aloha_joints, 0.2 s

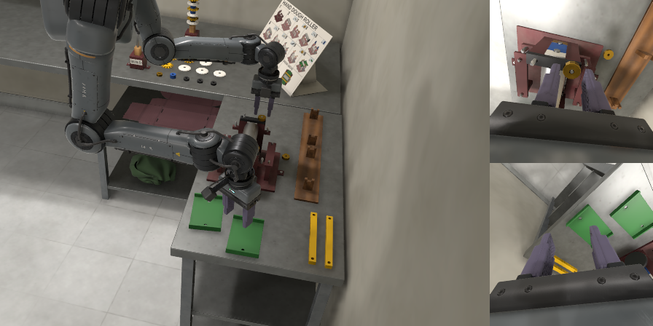R joints -13 -10 19 116 1 -97 -63, 347 -310 212, 8 7 -99, -67 74 0, 53. L joints 12 -3 5 82 -39 -96 -69, 486 212 183, -1 0 -100, 97 -22 -1, 34. Torso joints 658. Base. Camera 177 -1174 1084, 15 77 -62, 99 -11 10
[0.206, -0.048, 0.095, 1.439, -0.679, -1.671, -1.202, 0.36, -0.225, -0.180, 0.324, 2.018, 0.012, -1.700, -1.104, 0.56, 0.658, 0.000, 0.000, 0.000]

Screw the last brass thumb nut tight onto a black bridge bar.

[0.161, -0.074, 0.130, 1.530, -0.632, -1.717, -1.131, 0.36, -0.154, -0.155, 0.328, 1.916, -0.104, -1.709, -1.293, 0.52, 0.658, 0.000, 0.000, 0.000]
